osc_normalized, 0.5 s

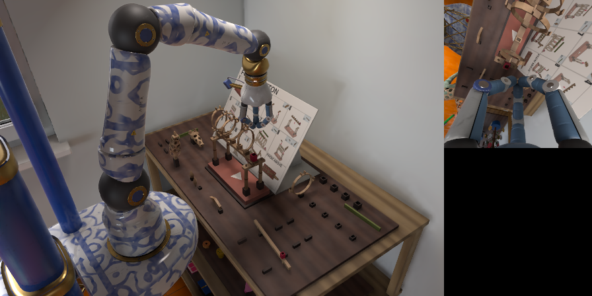R 493 30 286, 10 10 -99, 98 -18 8, 3, tips 0 -11 144, 8 5 143, -7 4 143. Base. Camera -122 -633 833, 48 66 -57, 78 -62 -6

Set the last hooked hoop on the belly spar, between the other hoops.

[0.328, -0.431, -0.446, -0.014, 0.008, 0.049, 0.80, 0.000, 0.000, 0.000, 0.008, 0.004, 0.003, -0.019, 0.009, 0.004, 0.000, 0.000, 0.000]
